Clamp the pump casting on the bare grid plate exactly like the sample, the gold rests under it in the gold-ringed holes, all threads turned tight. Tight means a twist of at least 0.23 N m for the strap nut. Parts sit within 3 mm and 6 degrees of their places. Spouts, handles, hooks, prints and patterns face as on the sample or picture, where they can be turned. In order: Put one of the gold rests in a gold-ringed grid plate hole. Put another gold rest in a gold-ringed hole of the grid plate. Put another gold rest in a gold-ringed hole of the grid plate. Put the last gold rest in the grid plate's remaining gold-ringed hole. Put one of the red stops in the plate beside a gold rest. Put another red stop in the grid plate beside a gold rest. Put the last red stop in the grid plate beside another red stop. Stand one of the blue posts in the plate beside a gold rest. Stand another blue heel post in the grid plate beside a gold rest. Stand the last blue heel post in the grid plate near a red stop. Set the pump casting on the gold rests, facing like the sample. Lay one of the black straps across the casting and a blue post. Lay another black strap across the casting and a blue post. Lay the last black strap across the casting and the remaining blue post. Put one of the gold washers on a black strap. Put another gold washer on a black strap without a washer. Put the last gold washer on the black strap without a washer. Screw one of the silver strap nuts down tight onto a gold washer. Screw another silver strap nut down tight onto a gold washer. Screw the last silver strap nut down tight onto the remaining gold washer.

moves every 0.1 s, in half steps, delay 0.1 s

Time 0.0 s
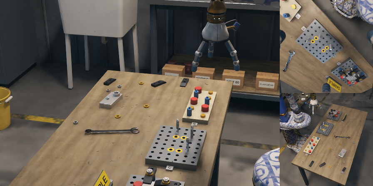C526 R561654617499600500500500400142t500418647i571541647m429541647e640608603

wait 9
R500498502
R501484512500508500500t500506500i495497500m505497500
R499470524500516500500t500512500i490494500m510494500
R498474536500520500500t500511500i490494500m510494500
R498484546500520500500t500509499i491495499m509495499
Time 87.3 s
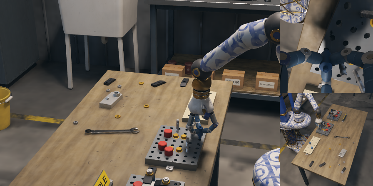C526 R551722616500600501408500540015t500484632i513507632m486508632e603611577

R500498500
hold
R498500500
R498502500500500498500
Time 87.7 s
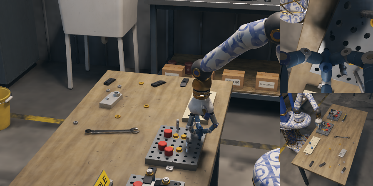C526 R551722616500600501408500540015t500484632i513507632m486508632e603611577

R500504500
R500506500
R500508500
R500508500
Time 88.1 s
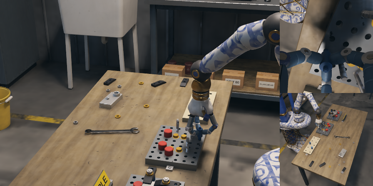C526 R551724616501600501408500540015t500484632i513507632m486508632e602611576

R500508500
R500510500
R500512500
R500512500
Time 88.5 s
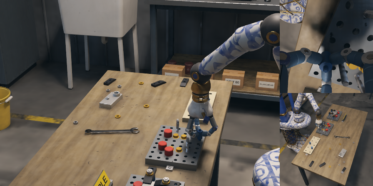C526 R551726616501600501408500540015t500484632i512507632m486508632e600612576

hold
R500502500
hold
hold
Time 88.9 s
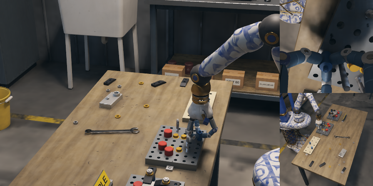C526 R551727617501600501408500540015t500484632i512507632m486508632e599612576

Rt500505497i493497496m508496495
Rt500502499i498499499m503499499
Rt500499500i501500500m499500500
Rt500498500i501501500m499500500
Rt500498500i501501500m498501500
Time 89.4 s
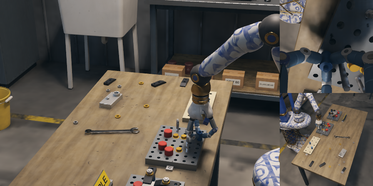C526 R551727617501600501408500540017t500483633i514508632m485509632e599612576

Rt500498500i502501500m498501500
Rt500496500i504502500m496502500
Ri504502500
Rm498501500
Ri502501500
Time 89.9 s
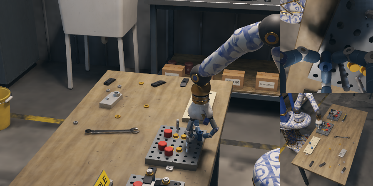C526 R551727616501600501408500540025t500479633i517510632m482510632e599612576

hold
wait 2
R500484500
R500466500t500499500i501501500m499501500
R500446500
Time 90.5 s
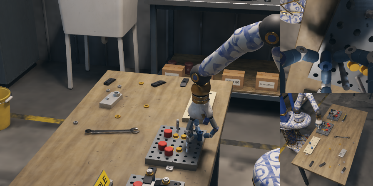C526 R551726617501600501408500540027t500478633i519511632m481511633e600612576

R501432504e543484497
R507438525
R510454550
R516474583
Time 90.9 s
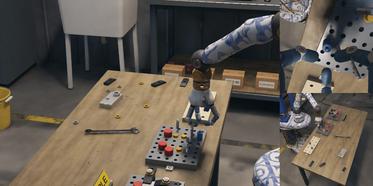C526 R552713619500600501408500540029t500477632i519511632m480512633e608609577

R525490608
R528498618
R528500620
R527500622
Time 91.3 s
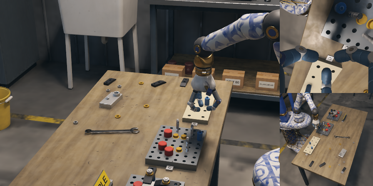C526 R556709640501600500408501540029t500477632i520511632m480512633e602611583

R527500622502502502500
R527500622
R526502620
R525516610500500500500e464548576
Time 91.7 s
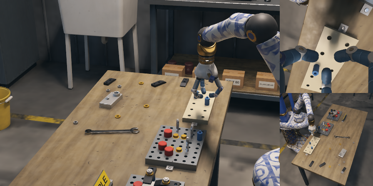C526 R562709667500600500409500541029t500477632i520511632m480512633e593618598

R521534595
R512548564
R506550531
R501530510
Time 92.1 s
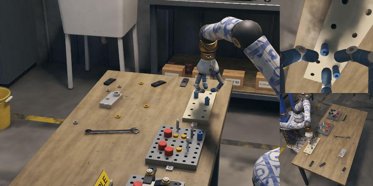C526 R567716688500600499409501541029t500477632i520511632m480512633e587629613

hold
hold
hold
R500506500502502500500
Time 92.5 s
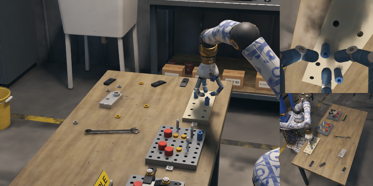C526 R567720689500600500409500541029t500477632i520511632m480512633e586630615

R502516500
R502528500
R500536500
R500530500
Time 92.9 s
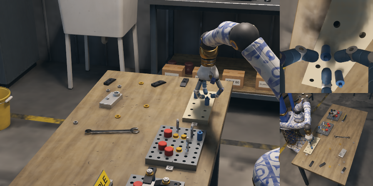C526 R567724689500600501409500542029t500477632i520511632m480512633e585631615

R500520500
hold
R500502500
Rt500503500i498499500m502498500
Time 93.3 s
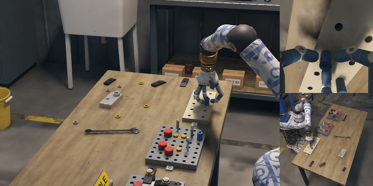C526 R567729689500600501409500542029t500477632i520511632m480512633e584633617

Rt500505500i496497500m504497500
Rt500505500
Rt500504500i496497500m504498500
Rt500503500i496498500m504498500
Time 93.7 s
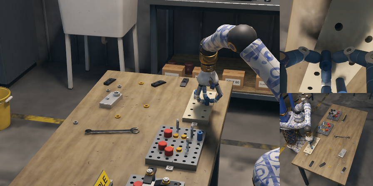C526 R567729689500600501409500542021t500482633i516509633m484509633e584633617

Rt500503500i496498500m504498500
Rt500498500i499500500m504497500
Rt500501499i497498498m503498498
Rt500504497i493496495m506496495
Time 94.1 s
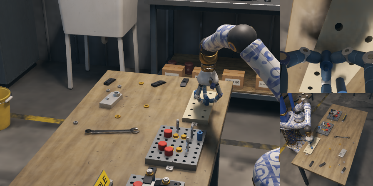C526 R567728689500600501409500542017t500482633i515508633m486508633e584633617

Rt500507496i492496494m507497494
hold
Rt500505497i493496496m506497496
hold
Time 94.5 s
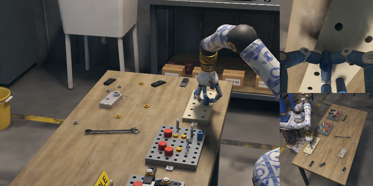C526 R567729689500600501409500542015t500484632i513508632m487507632e584633617

hold
R500488500i493496495
R500476500
R500464498t500505497m507496495
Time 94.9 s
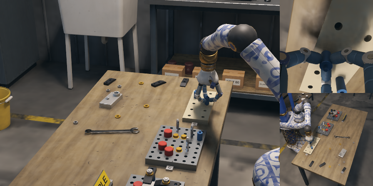C526 R567727689500600501409500542015t500484632i513507632m487507632e585632616

R499452494i492495495
R493430477500496500500t500506496i491495494m508495494
R489414456500494500500t500507496i490494494m509495494
R483420425500492500500e524452432
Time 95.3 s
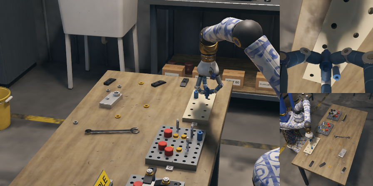C526 R566714686500600501408499540015t500484632i513507632m487507632e588628612

R474440400498492498500
R470462385498492498500i491494493
R470480379498490500500
R471494378498490500500
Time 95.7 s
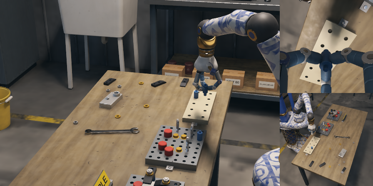C526 R561703664500600501406499534015t500484632i513507632m487507632e595617596

R469500375498490500500
R469502375498490498500
R471500378498490498500
R469500377500490500500
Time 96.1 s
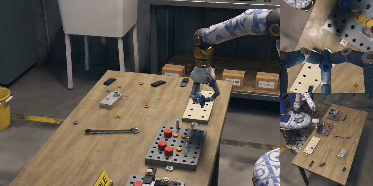C526 R554702636500600501404500527015t500484632i513507632m487507632e606610584

R469502377498490500500
R469502377498490500500
R470504381498492500500
R476516398498494500500
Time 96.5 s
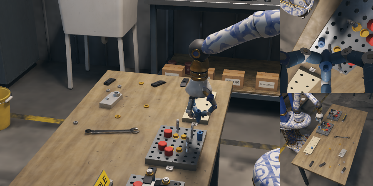C526 R548703609500600502402500520015t500484632i513507632m487507632e615607579

R481532423498494500500
R487552458
R496566485e462512477
R500568498
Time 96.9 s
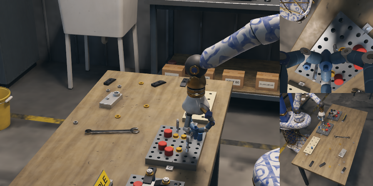C526 R544712595501600501401501516015t500484632i513507632m487507632e612608575

R500558500
R502532502
hold
hold
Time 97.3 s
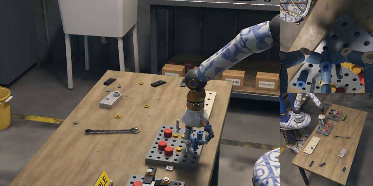C526 R545722595501600501401501517015t500484632i513507632m487507632e605610571

hold
R500504500498500502500
R502506498496500501500
R502506498
